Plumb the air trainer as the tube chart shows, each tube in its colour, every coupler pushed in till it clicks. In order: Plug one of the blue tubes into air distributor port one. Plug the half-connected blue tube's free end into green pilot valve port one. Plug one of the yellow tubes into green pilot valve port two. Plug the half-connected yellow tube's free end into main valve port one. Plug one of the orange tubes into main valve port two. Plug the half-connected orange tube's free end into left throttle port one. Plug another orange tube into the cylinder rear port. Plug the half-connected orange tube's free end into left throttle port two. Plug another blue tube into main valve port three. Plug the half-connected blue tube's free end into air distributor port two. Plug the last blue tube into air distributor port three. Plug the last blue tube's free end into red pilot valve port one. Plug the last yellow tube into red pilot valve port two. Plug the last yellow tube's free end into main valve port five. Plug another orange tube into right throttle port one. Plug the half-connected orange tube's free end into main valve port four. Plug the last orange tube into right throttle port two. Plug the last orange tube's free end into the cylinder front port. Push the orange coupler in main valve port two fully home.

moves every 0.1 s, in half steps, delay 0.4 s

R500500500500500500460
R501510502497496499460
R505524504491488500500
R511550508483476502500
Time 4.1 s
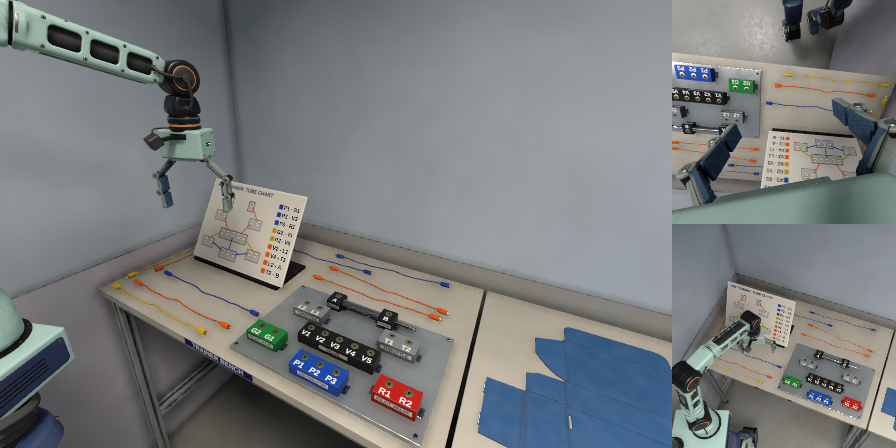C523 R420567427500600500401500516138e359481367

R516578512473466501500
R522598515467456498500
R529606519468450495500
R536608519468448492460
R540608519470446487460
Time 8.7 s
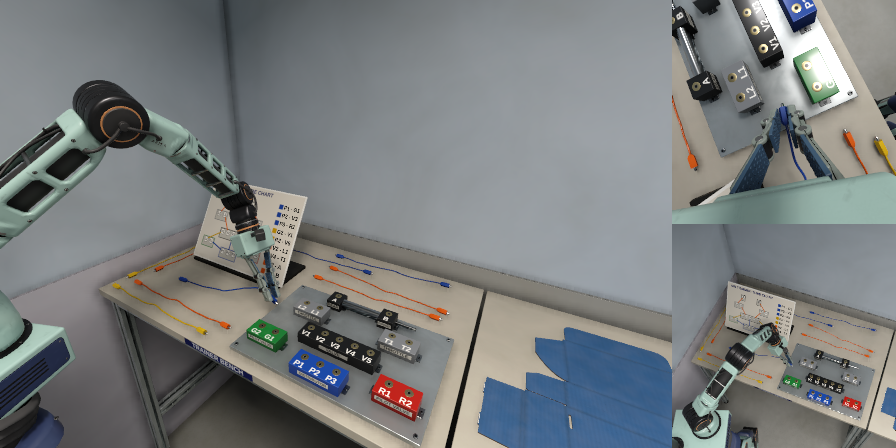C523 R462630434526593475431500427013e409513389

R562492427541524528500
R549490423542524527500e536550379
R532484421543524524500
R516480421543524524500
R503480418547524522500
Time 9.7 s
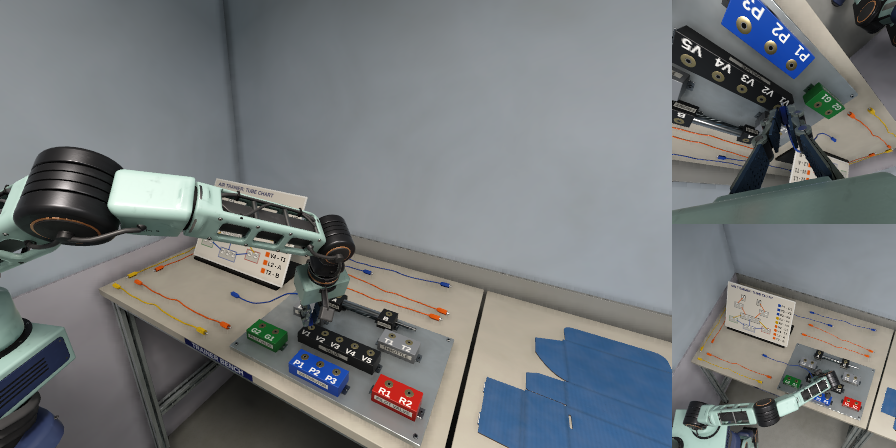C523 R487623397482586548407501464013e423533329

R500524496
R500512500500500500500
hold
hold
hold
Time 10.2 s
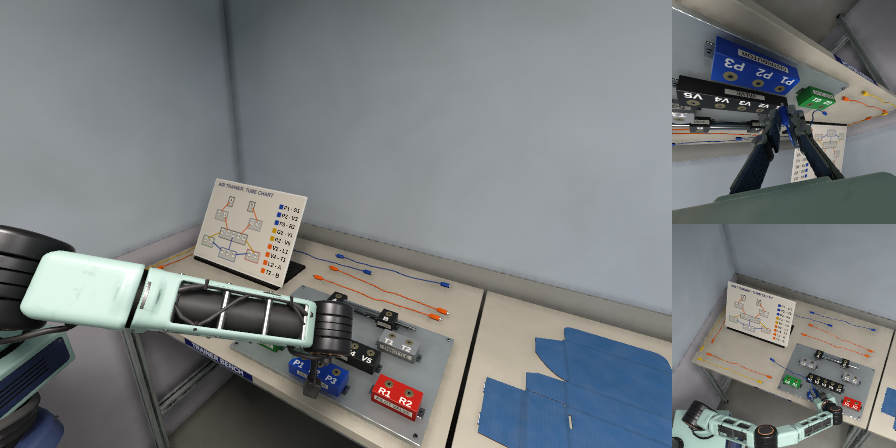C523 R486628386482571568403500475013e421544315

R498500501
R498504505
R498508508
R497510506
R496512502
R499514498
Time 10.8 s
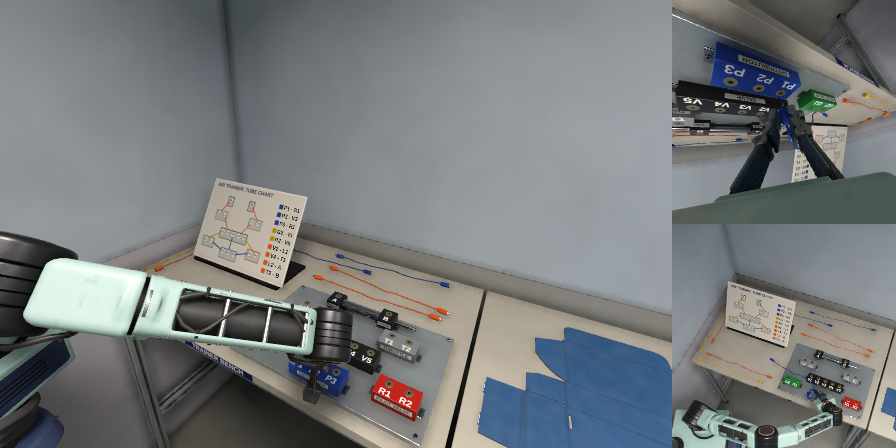C523 R486629386482571568403500475013e421544315

R500516500
R500516500
R500514500
R502512499
R502510499
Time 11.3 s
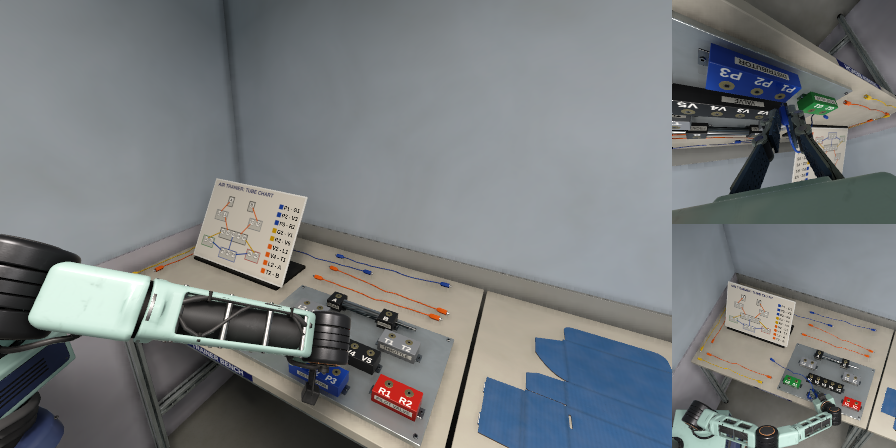C523 R485632387482571568403500474013e421546316

R500514500
R500518500500500500500
R500522500
R500524500
hold
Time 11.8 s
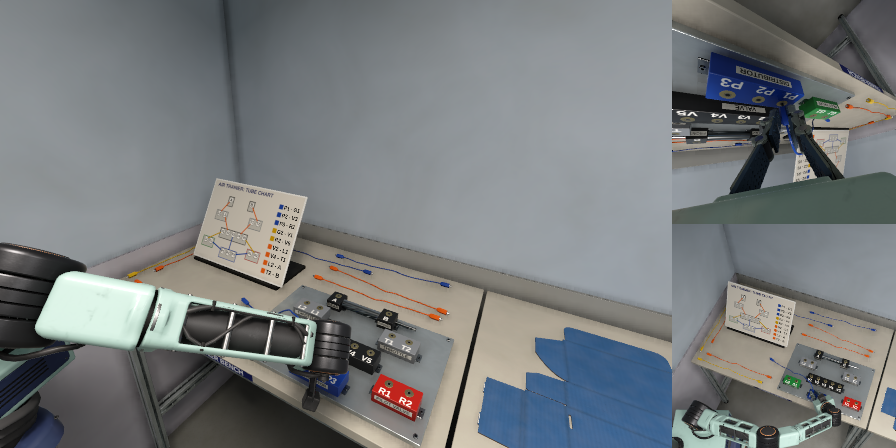C523 R485635387482570569403500474013e422548316

hold
R498506501
R498500501
R498498501
hold
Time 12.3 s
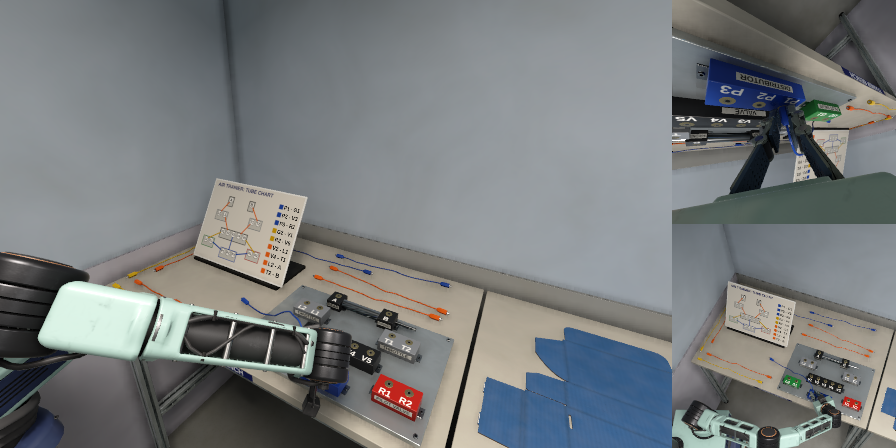C523 R485637387482569570403500474013e422550315

hold
hold
hold
R500498500500500500514
hold
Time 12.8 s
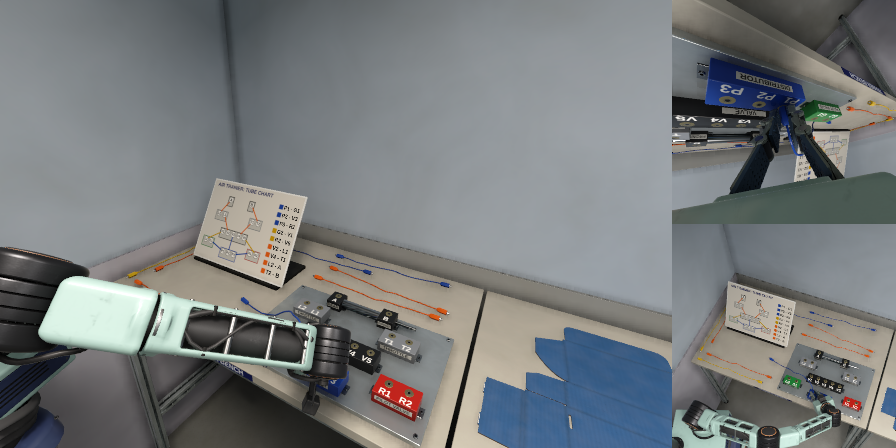C523 R485637387482571569403500475013e422549316

hold
hold
hold
hold
R502494495
R505480484
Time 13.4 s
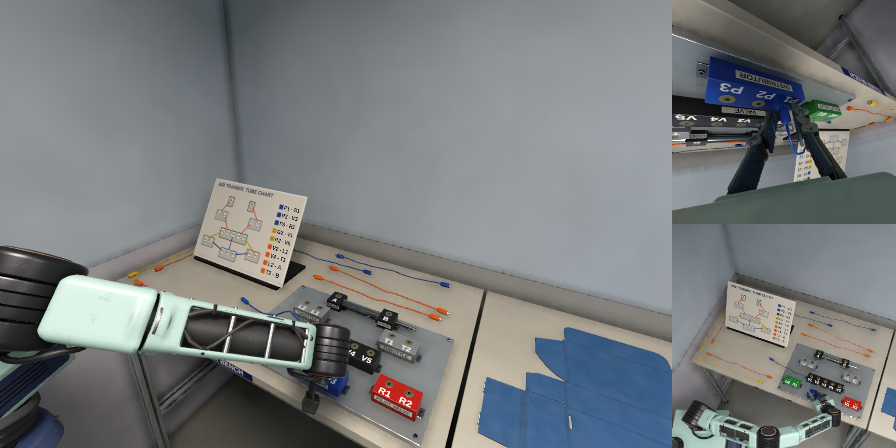C523 R485637387482571569403500475028e422548316

R509462470500502500500
R513444461497506499500
R521440472487516498500
R529450498473532497500
R529462519462546498500
R527468528459550500500e476394577
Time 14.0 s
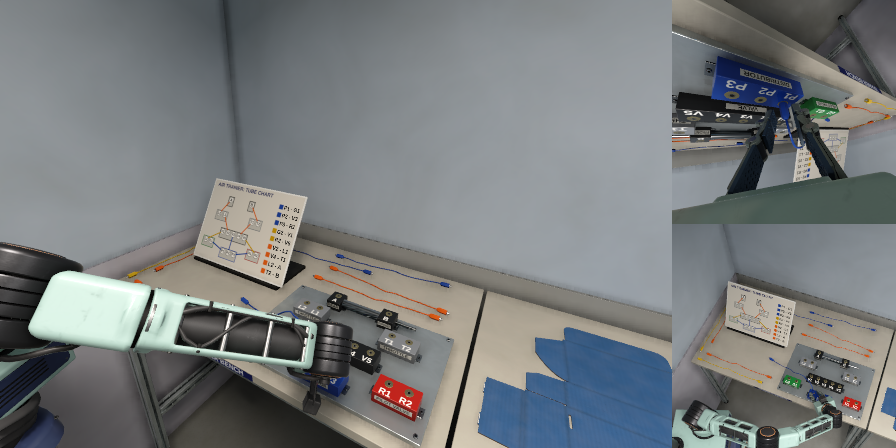C523 R486631382483571569403500476028e420544314

R520472532458552503500e481406597
R506478536460552506500
R488482536466554509500
R473486538470556512500
R455492539474558515500
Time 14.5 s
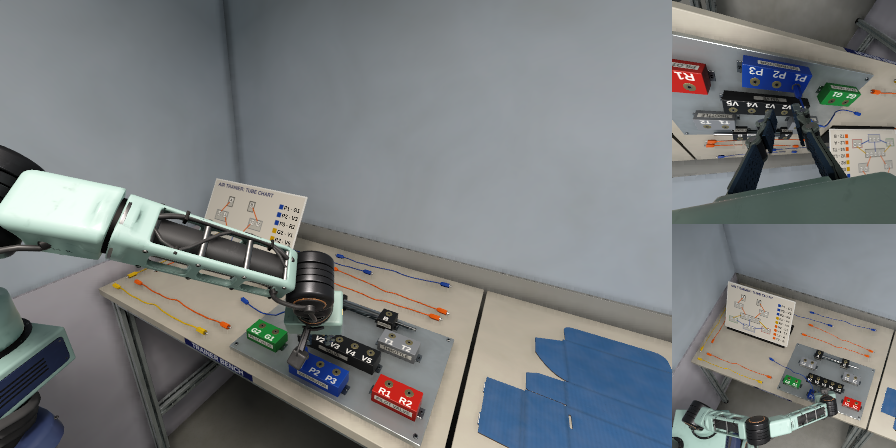C523 R494619384505588547401499512028e414518330

R441496542476558515500
R427498545479560516500
R419504547483562519500
R417508553485562522518
R421510555488560525500
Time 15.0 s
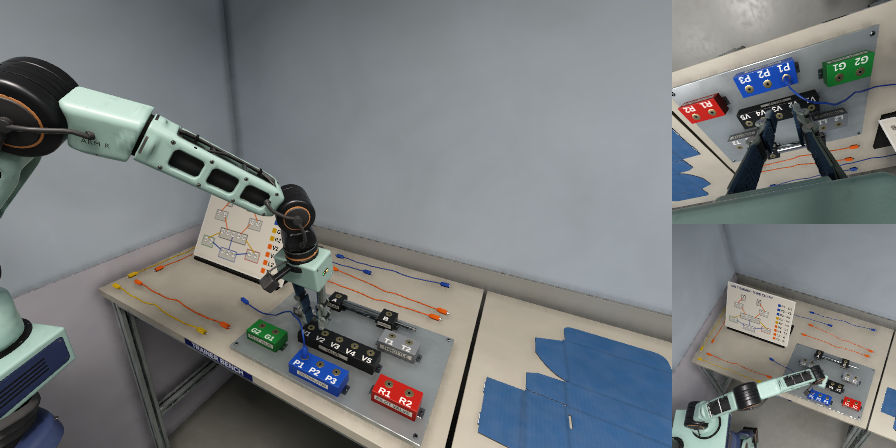C523 R487616394510598514420499561028e407504358

R425514562489560526500
R429516566492560527500
R437518572496558530500e524532530
R439520575500558532500
R443524579504558532500
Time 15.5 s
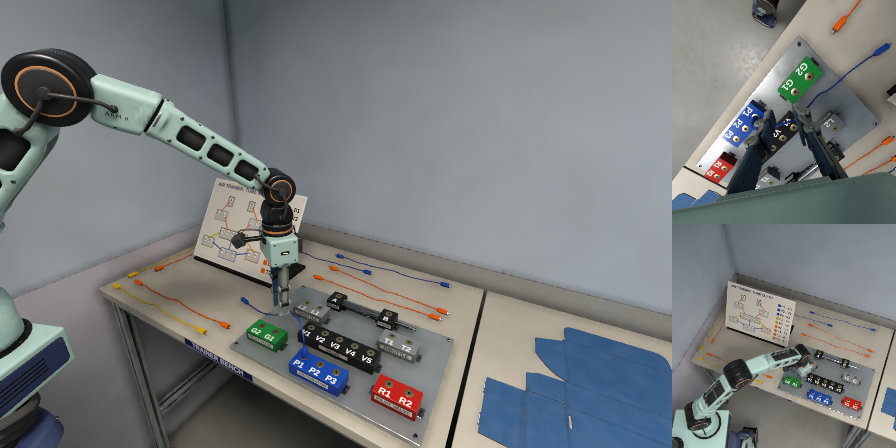C523 R465617408494600498467500594041e403503376

R447526582507558533500
R450528583511556533500
R452534583515556531500
R455544580517556527500
R462554571517550523500
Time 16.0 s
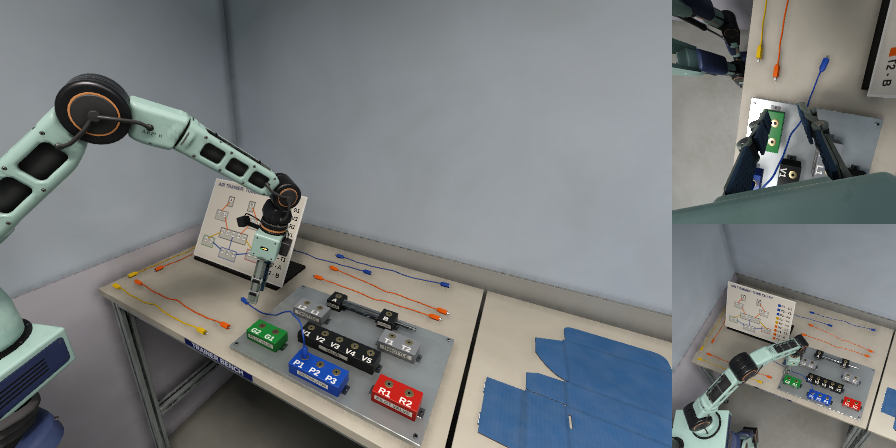C523 R448622429466594507522501598046e410512383

R473554551513536516500
R488544527508520507500
R495528512505508502500
hold
hold
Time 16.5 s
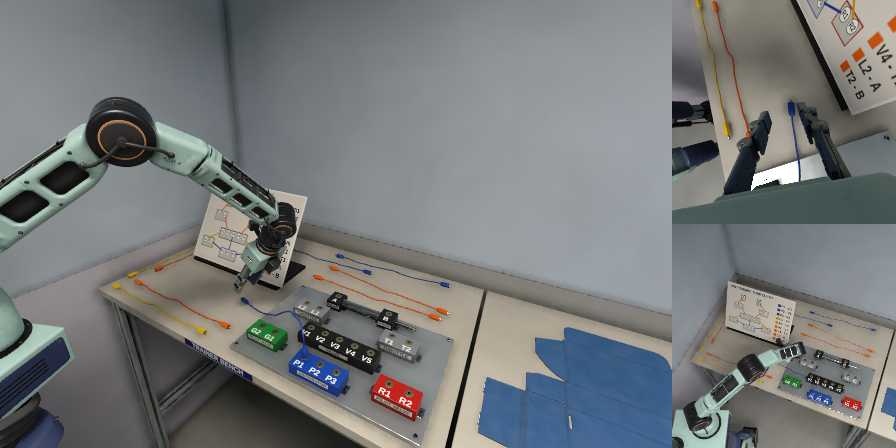C523 R436634450454581537565502576046e416520383

hold
hold
R501506497500500500482
R500512496
R501520497501500497500
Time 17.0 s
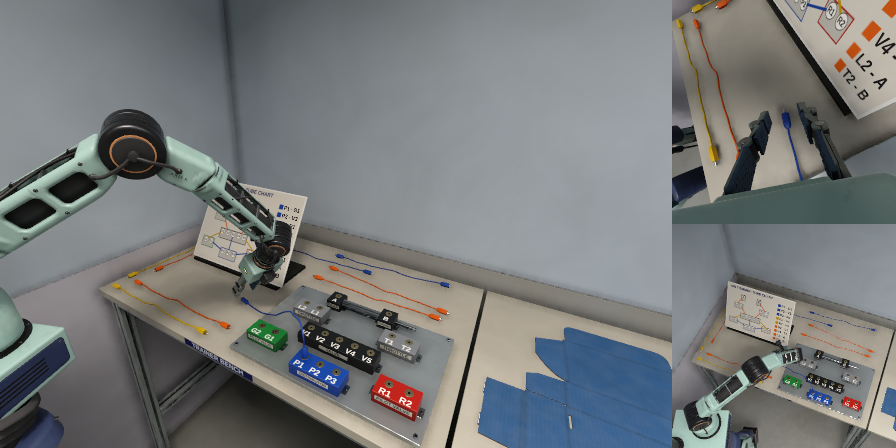C523 R435639453455579542569500572046e418522383

R499528498
R499532498
R499532498
R500524500
R500514500500500500479
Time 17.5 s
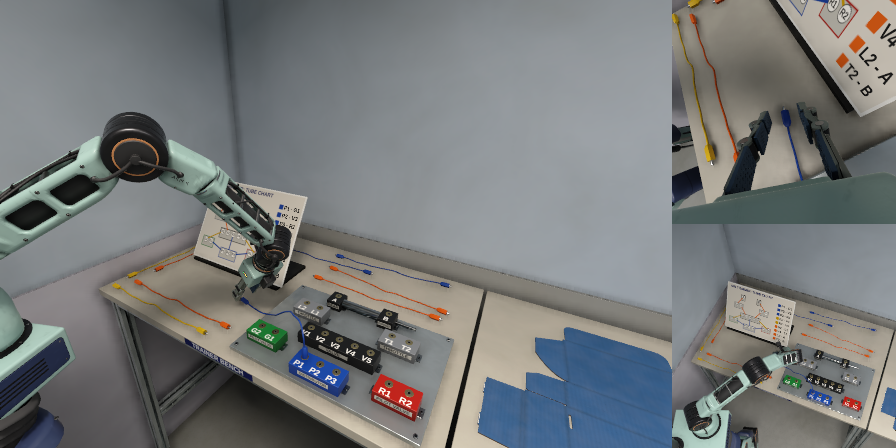C523 R435643452456579543569499572041e419524383

R500506500
hold
hold
hold
hold
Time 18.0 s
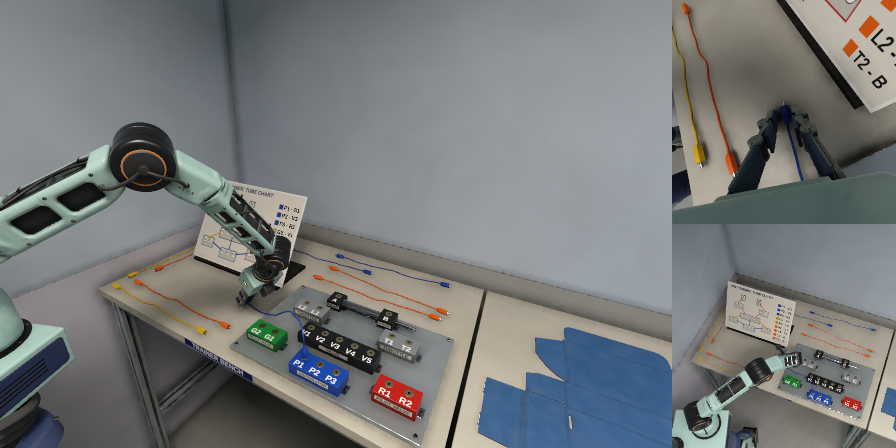C523 R435648452456579543569500572015e421528383

R501500502
R501484502
R502462499499500498500
R511440491493502492500e472450495
R527432483484502484500e455436505
R549434468468504472500e432426526
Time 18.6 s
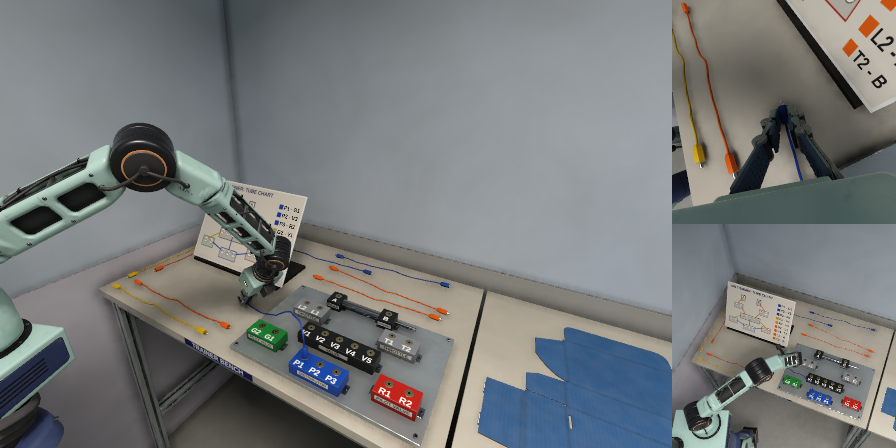C523 R435648452456579543569500572013e420527383

R564440458457506460500
R572438453452508454500
R575436449449510453500
R572434449448514456500
R567434447448518456500
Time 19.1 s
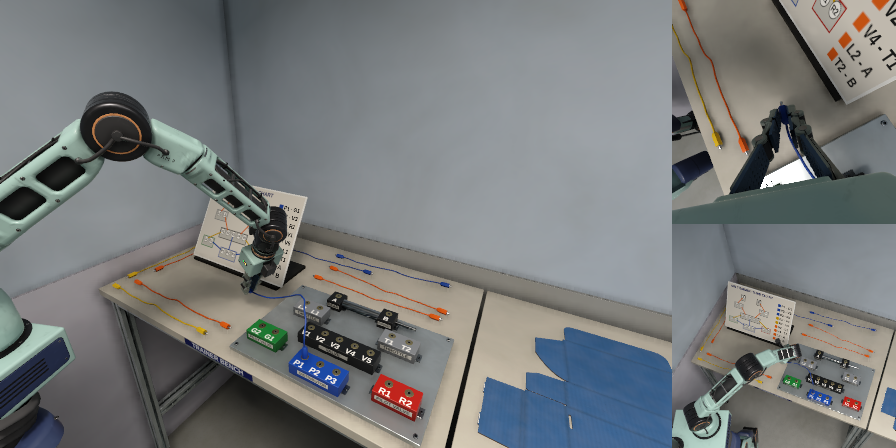C523 R443632447471591530571500570013e406510387

R548456446447518458500
R528482443443516458500
R510510444441514459500
R497528445442512461500
R492550448447508465500e464580595
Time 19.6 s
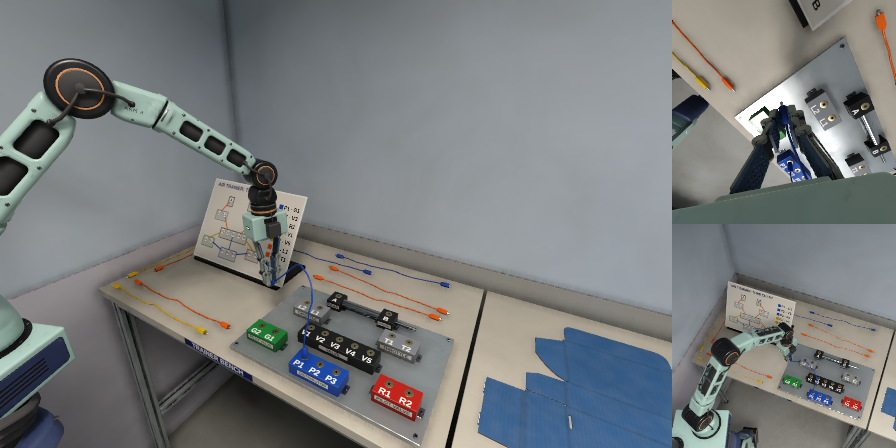C523 R461615432512598485580500561013e387503403

R493562458455506472500e477592586
R495562471470504482500e487580564
R498548488486502492500e497552536
R500526496496500497500e501522513
Re501504502
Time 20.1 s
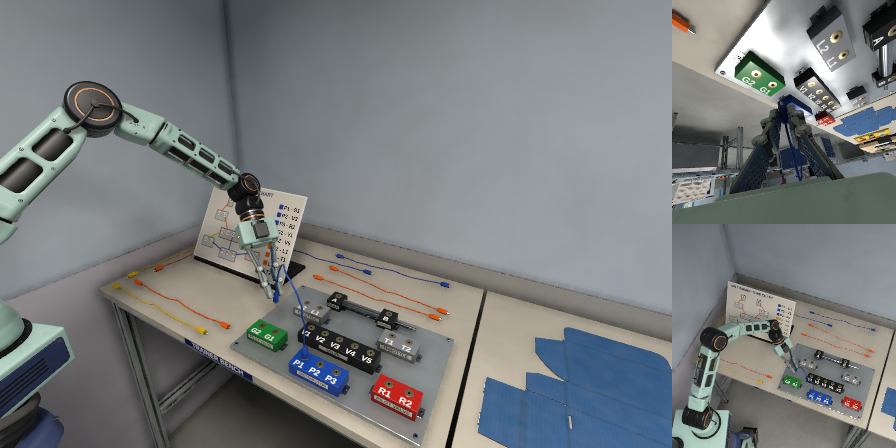C523 R462621418536571439586500551013e377520427

R498500501
hold
R500502500
R501508497
R502512495
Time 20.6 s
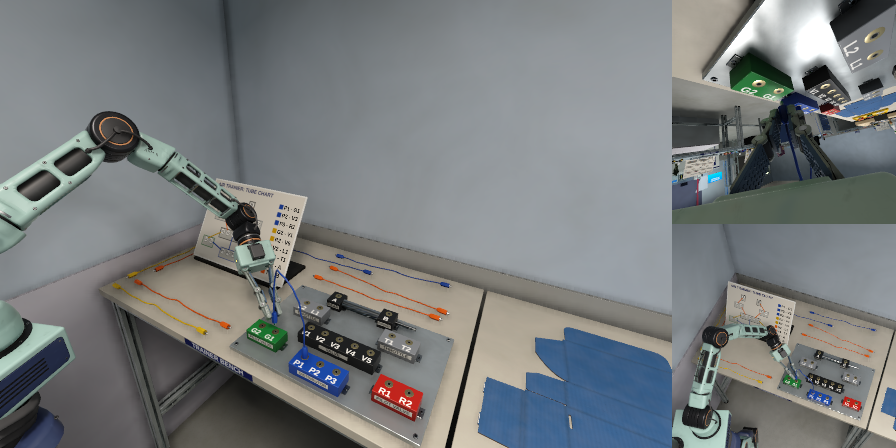C523 R462629415540562432586500550013e377527432

R500516496
R499516498502500499500
R500516500
R500514500
R500512500
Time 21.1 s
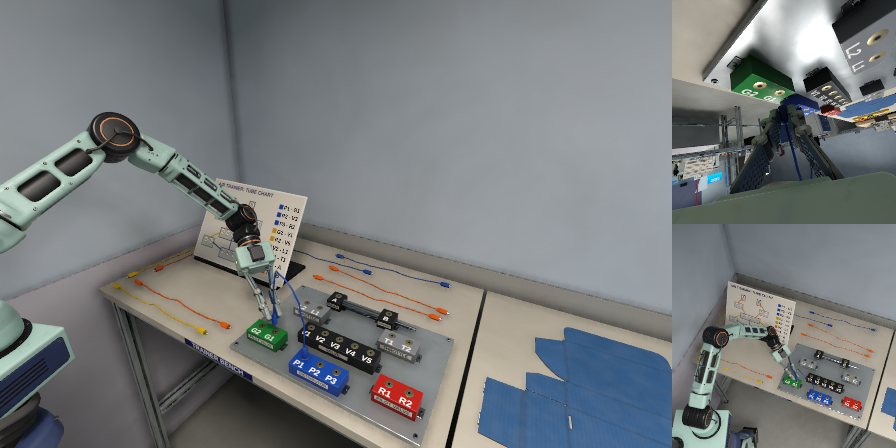C523 R462631414539562432586500550013e377529432

R501510502
R500514500
R500516500
R500520500
R500524500
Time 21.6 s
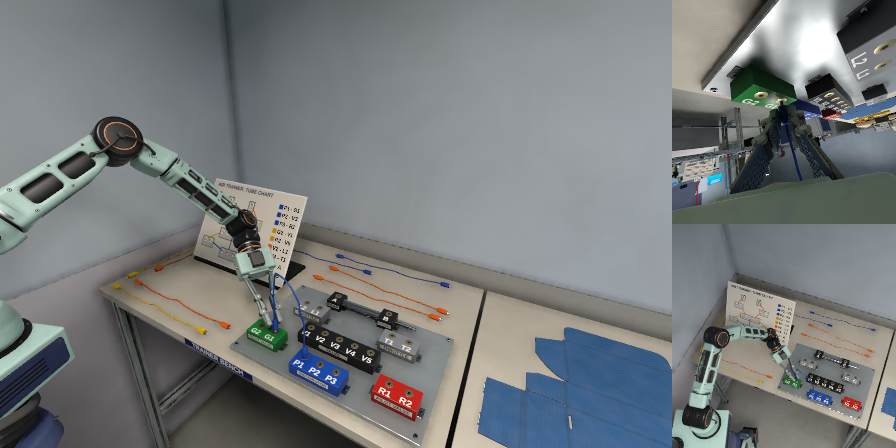C523 R462635414540562432586499550013e378531433

R500524500
R500514500
R498508501
R498500501
R498498501
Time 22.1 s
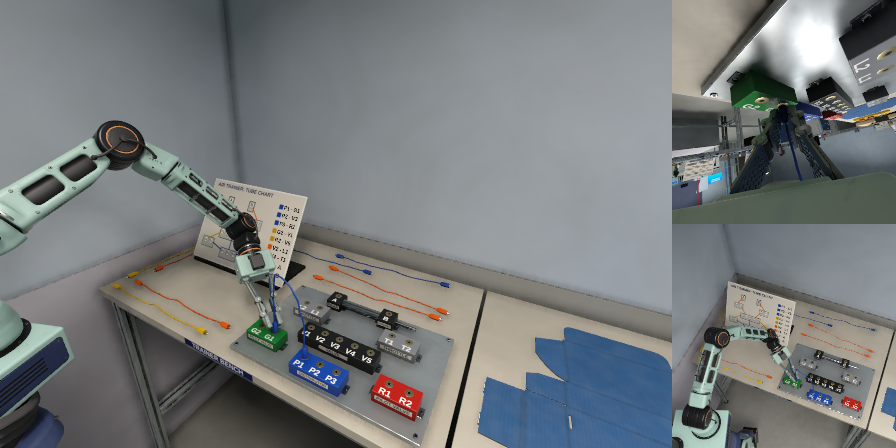C523 R462637414540561431586499550013e378533434

hold
hold
R498498501500500500514
hold
hold
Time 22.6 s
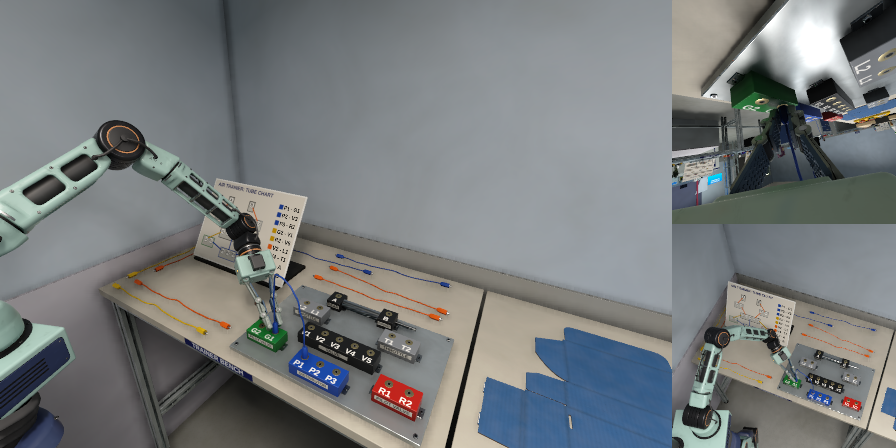C523 R462637414540562432586499550013e378532434

R500500500
hold
hold
R497494506
R491482516
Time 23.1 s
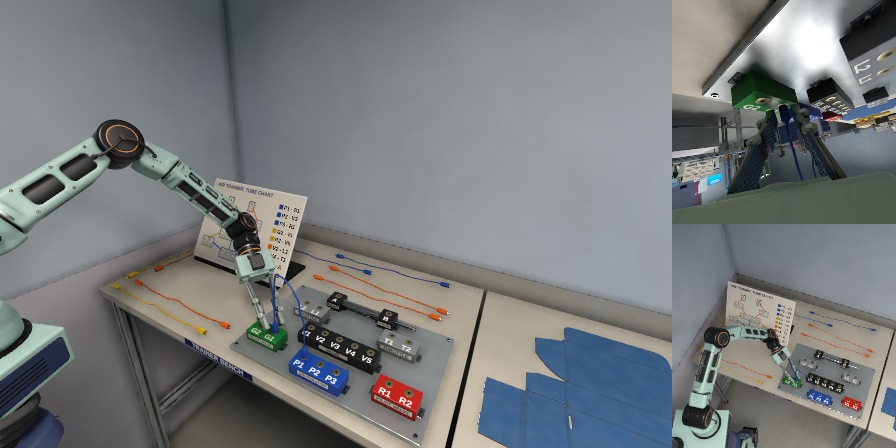C523 R462636414540562432586499550028e377532434

R481466531
R470454544504498503500
R450458558514492508500
R424482565529484520500e470416455
R405500576539474529500e477406437
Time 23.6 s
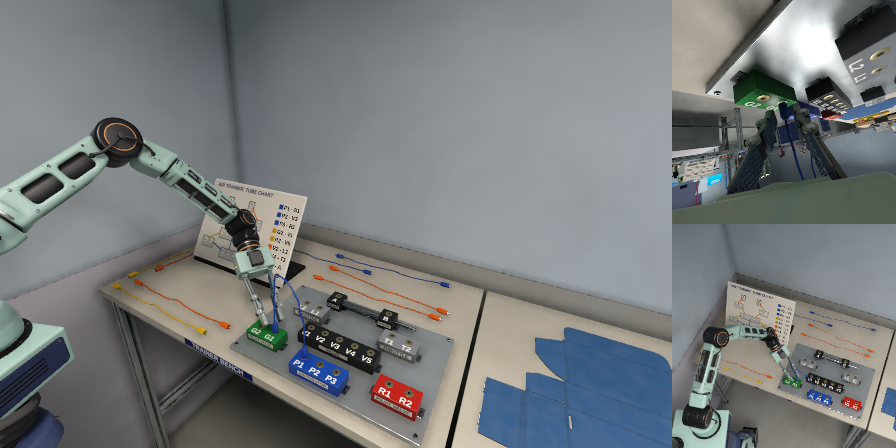C523 R460633418540562432586499550028e375530433

R399508578539466533500
R400510583535460535500
R402510586534458536500
R404510587530456538500
R404510587524452539500
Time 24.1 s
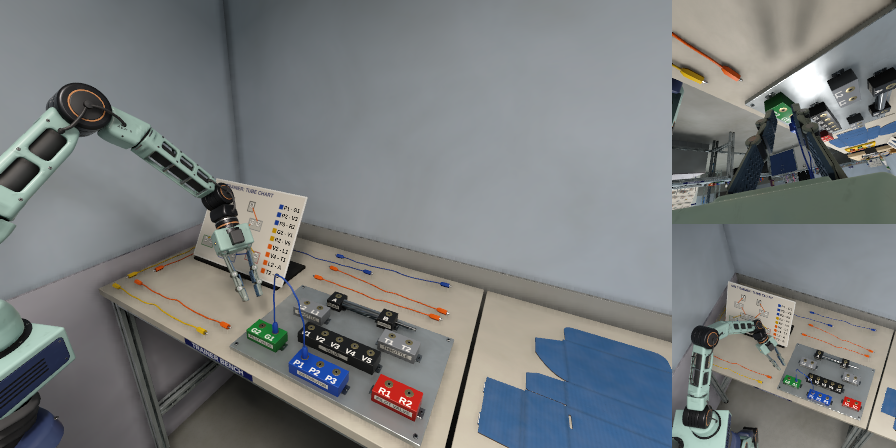C523 R439628437536584459575500566028e368509421

R406508586520452539500
R405508589516452541500
R405508584513452541508e562524496
R400508580510450543500e564536508
R397504575506452544500
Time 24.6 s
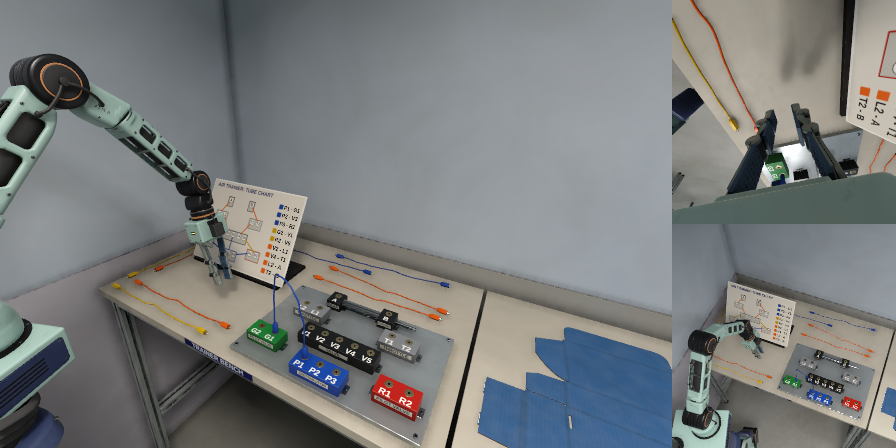C523 R412631460514599493540501592028e371500410

R390504570502452545500
R386502558498452542500
R381500550495454541500
R374498537492456539500
R376496523490460535500
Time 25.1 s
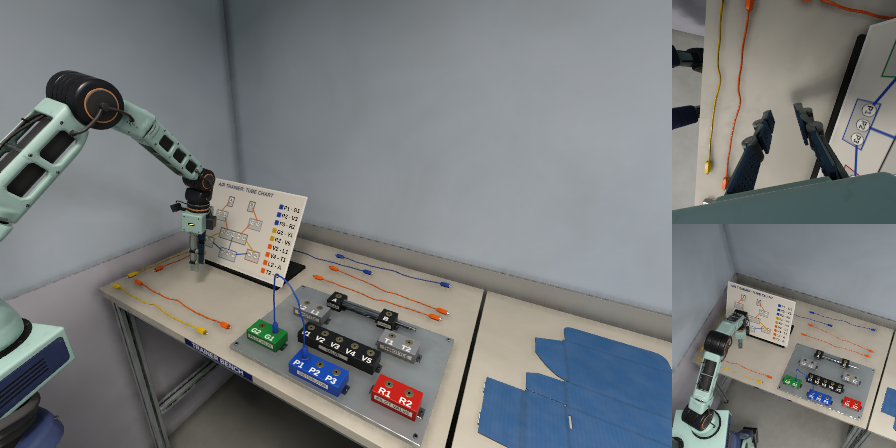C523 R385632482476597498495501600036e385511415

R372498512489464534500e484578557
R374502503485466531500e470584558
R386514501485468527500e458586555
R410530502488476520500e456584549
R438536500492484514500e465570535
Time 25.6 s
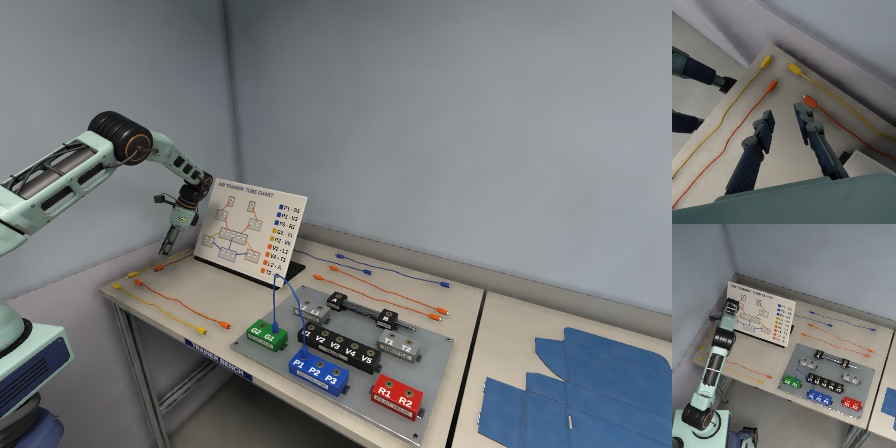C523 R351631490450583475456500590036e384531430

R470534500497492506500e483546519
R490522499499498503500
R499510498
hold
hold
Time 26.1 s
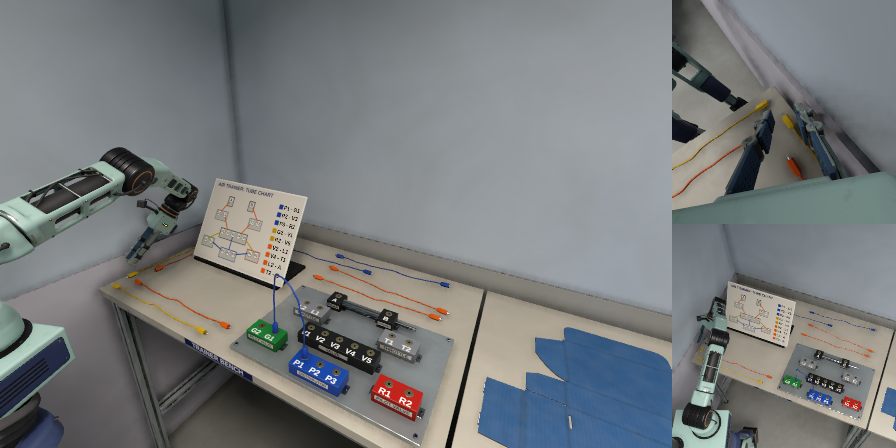C523 R330638491445571456438500579036e374551442

hold
R501504502500500500492
R500510500
R502522499
R502530499
R500532500
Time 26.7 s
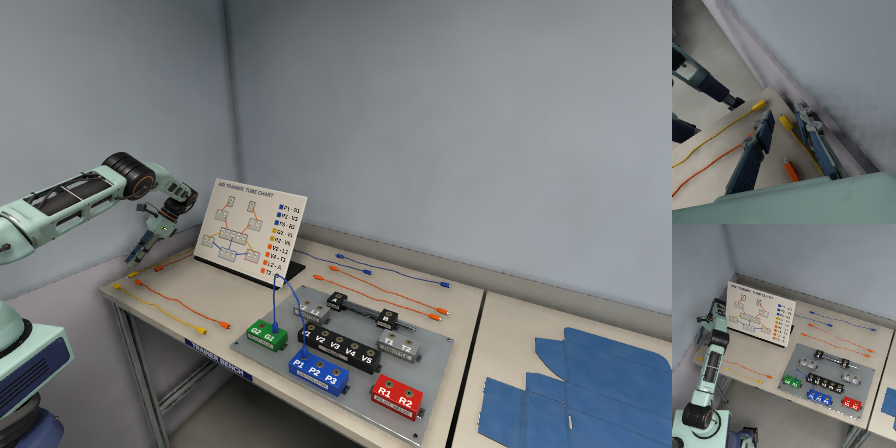C523 R330639491444571456439500579036e374552442

R500530500502500499500
R500524500
R500516500500500500479
hold
hold
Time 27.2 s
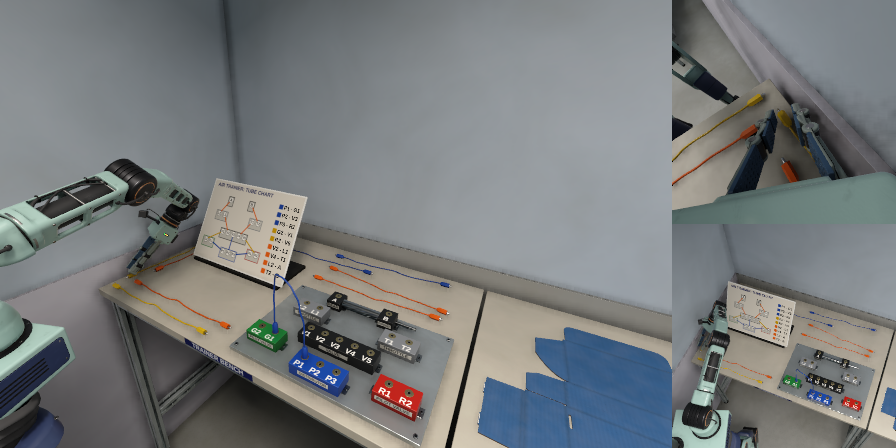C523 R330646491444571457439500579028e374557443

hold
hold
hold
R499500498
R499482498
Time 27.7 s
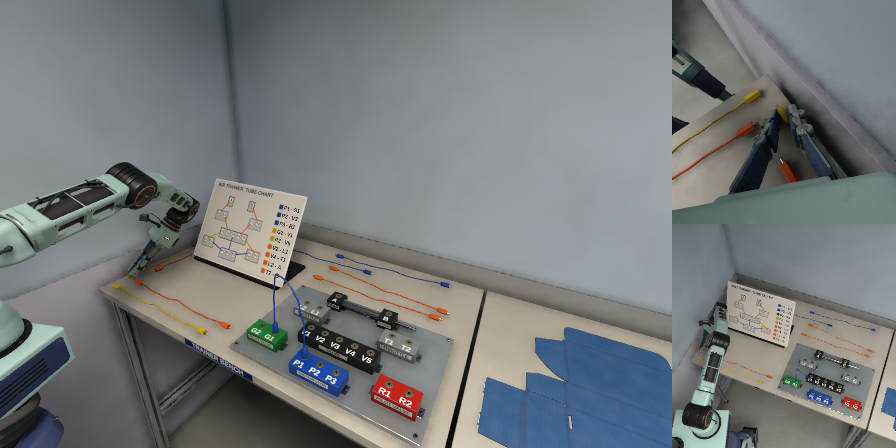C523 R330648491444571456438500579015e374558443

R497460499
R496434493500502500500
R493418483500506500500
R490408474500510500500
R485404465500514500500
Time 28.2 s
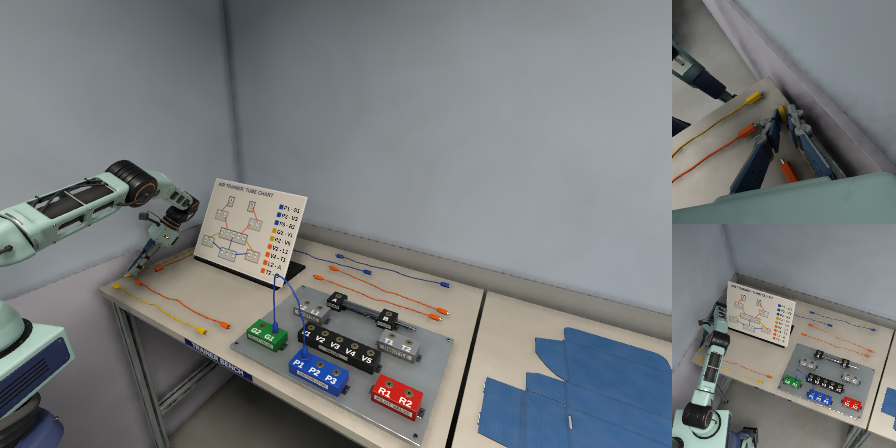C523 R330644491444571457439500579014e374555442

R482400460498516501500e525402443
R481392453498518501500
R487390448499520498500
R496394447501520497500
R514408447504520491500
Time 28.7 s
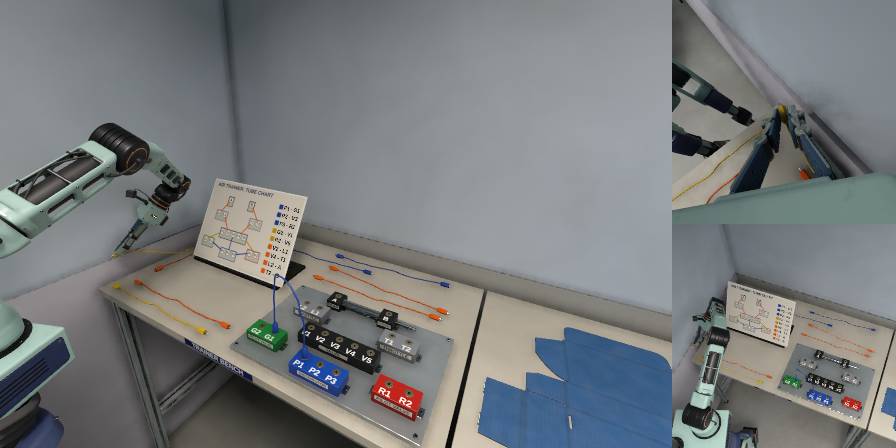C523 R326619483440571463447500585014e379529431

R533424448506520485500
R555442447506522478500
R576458447507520471500
R598474446507520464500
R611488448507520459500
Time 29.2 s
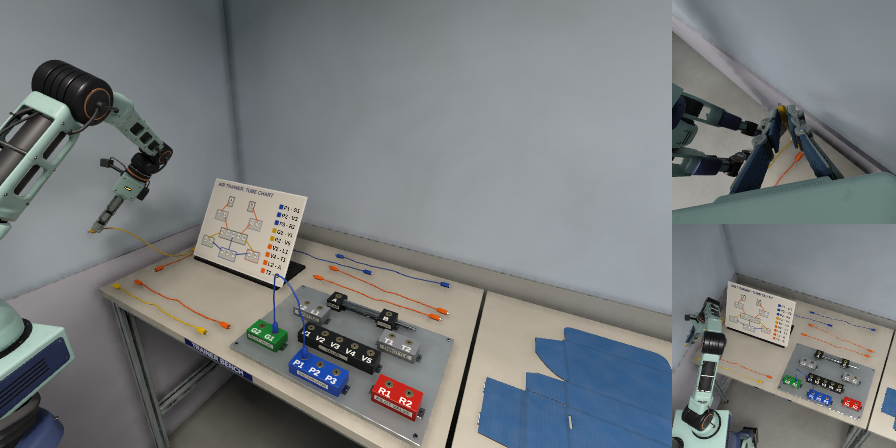C523 R328593468440577479466499594014e377499405

R622502451505520456500
R625512454504518454500
R628518454504518454500
R626520455503520455500
R624524456500522454500
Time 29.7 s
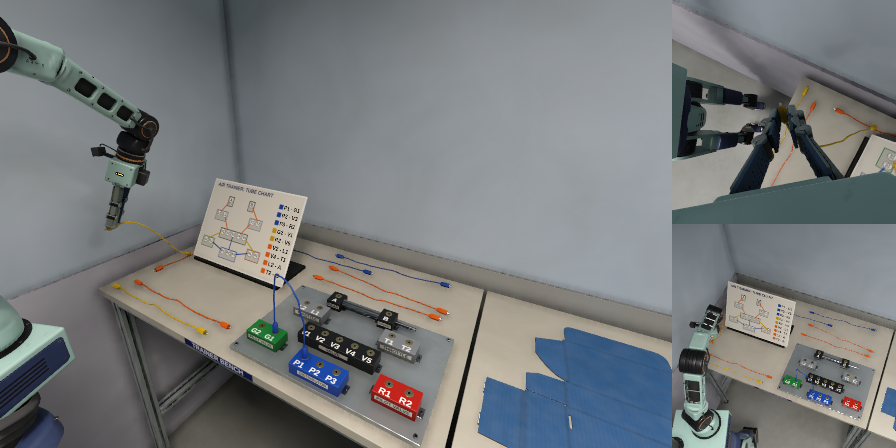C523 R354587454466594495485500599014e362483379

R625530458498522455500
R624534459496522456500
R622536460496524456500
R622542460495524457500
R620546461493524458500e548514537
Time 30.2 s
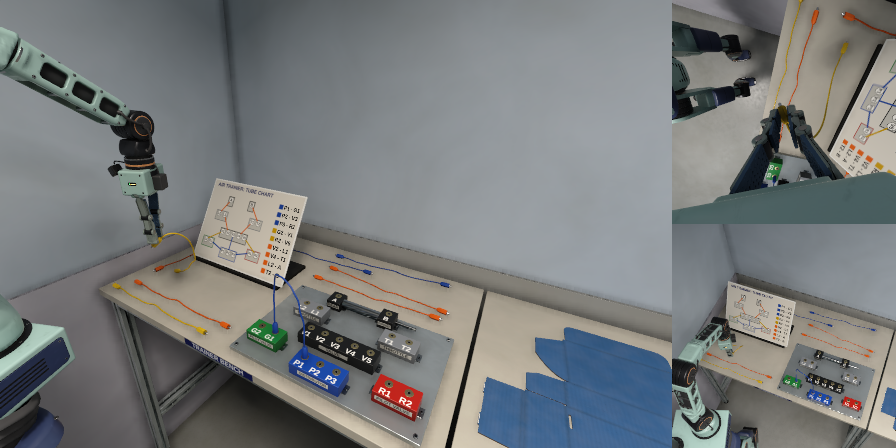C523 R389594441506600499505500600013e354481371

R618550462489526460500
R617554463490526462500
R613560465489524463500
R607564466487524464500
R597570469487520468500
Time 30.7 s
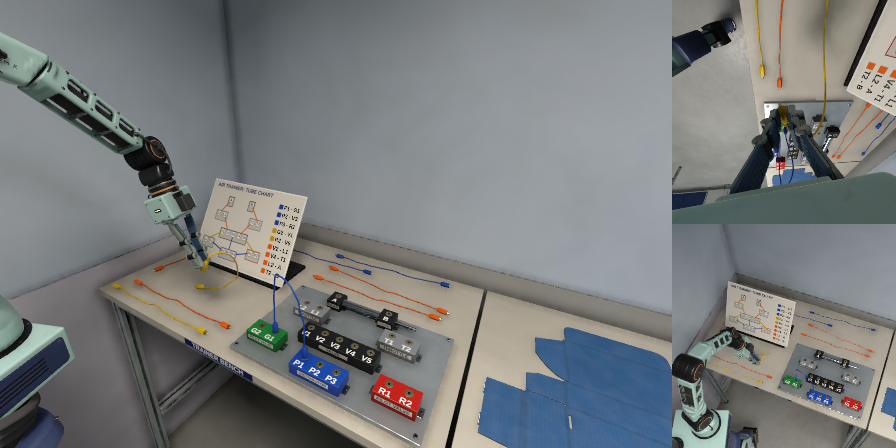C523 R421605429540591487529501596013e364484379

R580572474488516475500e561570581
R550560484493510483500
R527544494497504490500
R507522501
hold
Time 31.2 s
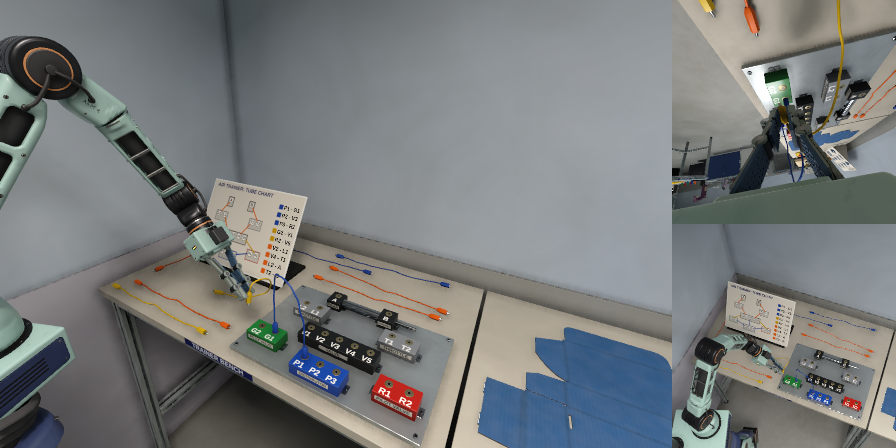C523 R447623419559574466548501587013e381498400

hold
hold
R504504500512500493500
R504508500522500486500
R499508498518500490500
